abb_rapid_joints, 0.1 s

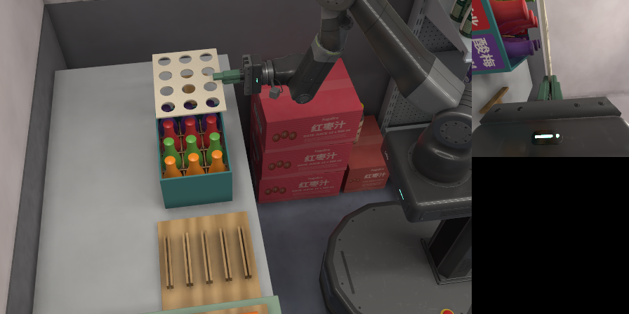R joints 35 60 103 -37 -76 -80, 613 -297 194, 100 1 0, 0 0 100, 4. Torso joints 473. Base. Camera 699 770 1238, -8 -60 -79, -99 13 0
MoveAbsJ [35.4,59.8,103.4,-37.0,-76.3,-80.0], vmax, fine, tool0;
g_MoveTo 3.8;
Set_torso [472.7];
Set_base [0.0,0.0,0.0];

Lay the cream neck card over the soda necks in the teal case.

MoveAbsJ [28.7,58.8,107.9,-30.0,-78.3,-83.4], vmax, fine, tool0;
g_MoveTo 0.3;
